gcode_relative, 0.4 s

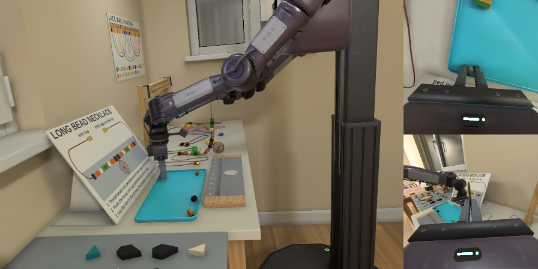R 399 -175 247, 71 70 0, 70 -71 -2, 4. L 574 96 16, 0 0 -100, -20 98 0, 17. Base. Camera 305 1141 417, 11 -96 -24, -99 -9 -8

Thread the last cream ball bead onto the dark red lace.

T1 G91 G1 X0.0 Y0.0 Z0.0 A0.0 B0.0 C0.0 S0.0
T2 G91 G1 X-5.4 Y-7.8 Z30.9 A-0.8 B-2.5 C-1.5 S9.4
